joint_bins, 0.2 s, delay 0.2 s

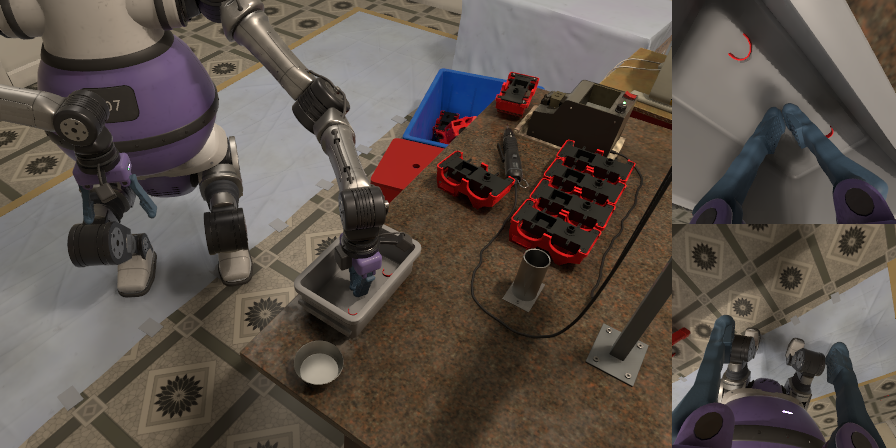R joints 97 3 -105 87 -82 76 -98, 443 45 148, 0 0 -100, 0 -100 0, 100. L joints 48 37 -29 53 45 -92 104, 582 481 18, 0 0 -100, 96 28 0, 0. Torso joints 12. Camera 1214 353 823, -71 9 -70, 14 99 -1

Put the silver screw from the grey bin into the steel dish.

128 128 128 128 128 128 128 255 129 128 128 130 128 126 129 0 128
